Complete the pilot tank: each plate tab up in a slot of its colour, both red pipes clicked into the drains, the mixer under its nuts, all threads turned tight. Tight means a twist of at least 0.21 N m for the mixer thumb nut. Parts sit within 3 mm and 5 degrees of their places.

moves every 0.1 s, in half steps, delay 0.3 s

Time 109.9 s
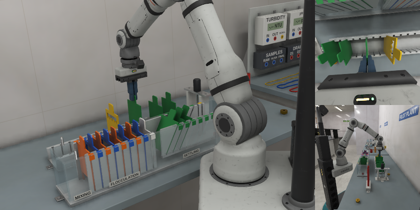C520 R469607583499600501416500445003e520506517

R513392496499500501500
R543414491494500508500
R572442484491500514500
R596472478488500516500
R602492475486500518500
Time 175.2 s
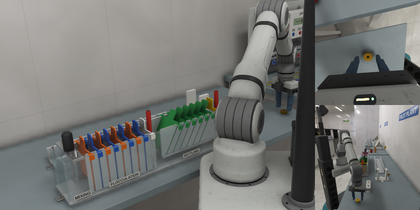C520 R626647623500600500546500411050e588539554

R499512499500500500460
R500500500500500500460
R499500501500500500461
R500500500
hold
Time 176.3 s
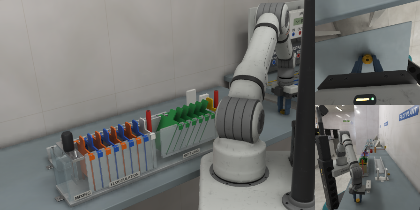C520 R626651622500600500545500411029e588540555

R414428453500494500500
R410430452499494501500
R413432452499492501500
R412432453499492501500
R410430452499494501500
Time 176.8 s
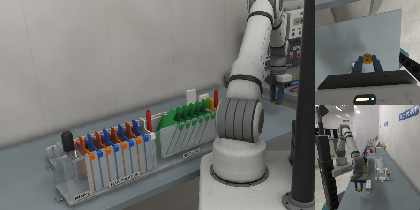C520 R612634615501600501548500412029e576522544

R410430452499494501500
R412430453499494501500
R412430453499492501500
R410432452499492501500
R407434452500492500500
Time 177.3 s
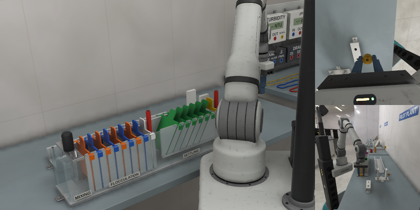C520 R589617603500600500554500416029e562508527

R406442450500494500500
R402450449499494501500
R399464446499494501500
R395474444499492501500
R392486444499492501500
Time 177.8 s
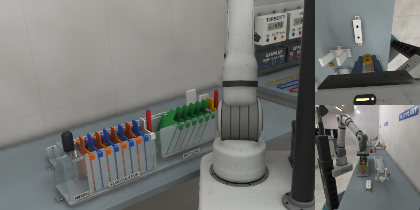C520 R566601591501600501559500419029e552499508

R392494444499494501500
R392498444499494501500
R391498442499494501500
R391498442499492501500
R392500441499492501500
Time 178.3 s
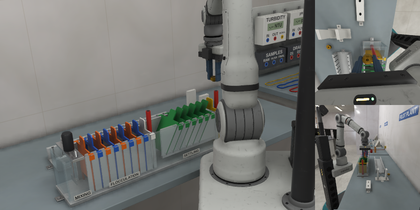C520 R540597577501600500563500423029e546496493

R395500441500494503500
R394500440500494503500
R394498437499494501500
R396500435500494500500
R398500433499494501500
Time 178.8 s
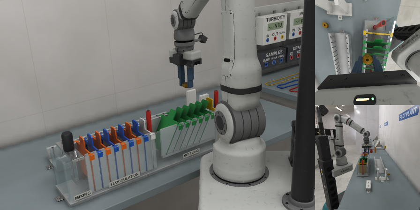C520 R513597562500600501568500427029e546496486

R398500433499492501500
R397502434499492501500
R394506437499494501500
R393510438499494501500
R393512438499494501500
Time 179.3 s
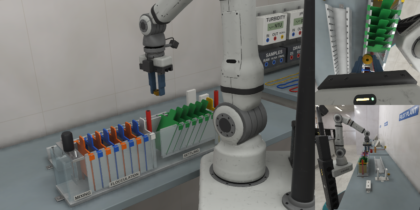C520 R488597545501600501572500431029e543496486

R393514438499492501500
R393514438499492501500
R394516440499494501500
R394516440500494500500
R393516438501494501500
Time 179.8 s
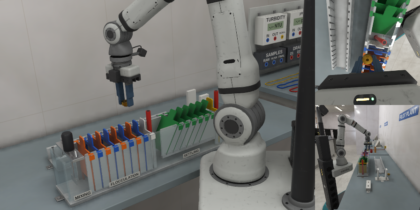C520 R462599530501600500576500435029e531497490

R393516438500492503500
R393516438499492501500
R397516440499494501500
R410514449499496501500
R431510460499496501500
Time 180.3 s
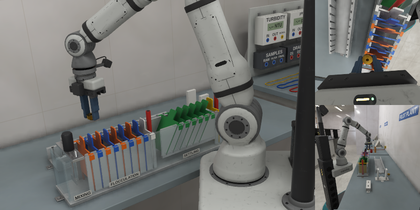C520 R436603515500600501580500440029e512503491

R461506478
R483502491
hold
hold
hold
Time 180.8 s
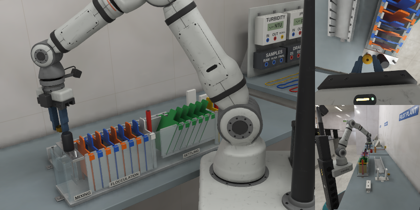C520 R419606504500600500582500443029e501508490

R503506503501486501500
R504512504501472501500
R503516503501464501500
R500516500500464500500
R499514496500464500500
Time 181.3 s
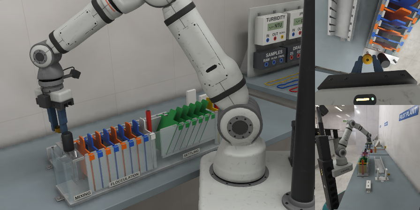C520 R419607505499600500585501448029e501508490

R499510496500464500500
R499508499500464500500
R500508500500468500500
R501504501500480500500
hold
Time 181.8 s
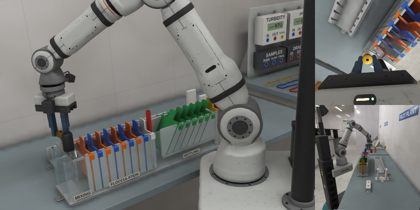C520 R419610504499600500597501477029e499508490

R501500501500498500500
hold
hold
R500506503
R500512503
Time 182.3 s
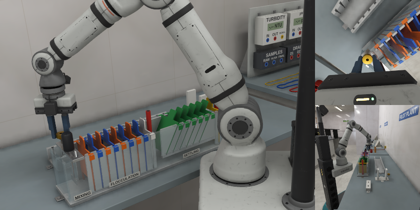C520 R419611504499600500599501490029e499509490

R500516503
R500516503500508500500
R500510503501546501500
R500504503503586500500
R500504503501612499500
